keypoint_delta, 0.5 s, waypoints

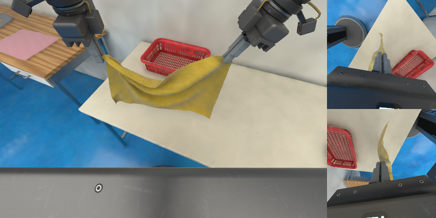R 188 227 320, -34 94 8, 1 9 -100, 2. L -186 226 319, 0 100 9, -1 -9 100, 3. Base. Head 0 58. Camera 1398, 0 85 53, 100 0 0

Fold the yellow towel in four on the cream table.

R504500499500501497499500506 L503499500500501496500500505 B500500370 E500500
